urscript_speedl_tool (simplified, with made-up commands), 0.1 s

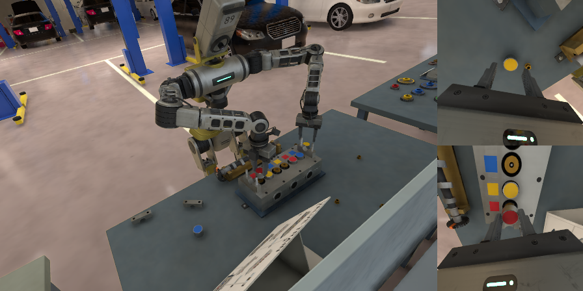R 75 613 680, 0 100 0, 75 0 -67, 35. L 343 693 966, 0 100 0, -89 -1 46, 54. Base. Camera 758, -8 57 82, 99 14 0

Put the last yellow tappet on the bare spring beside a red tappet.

right: speedl(in_tool([0.006, -0.003, 0.003, 0.00, 0.00, 0.00]), a=5)
right: rq_move(254)
left: speedl(in_tool([0.000, 0.000, 0.000, 0.00, 0.00, 0.00]), a=5)
left: rq_move(130)
set_base([0.000, 0.000, 0.00])
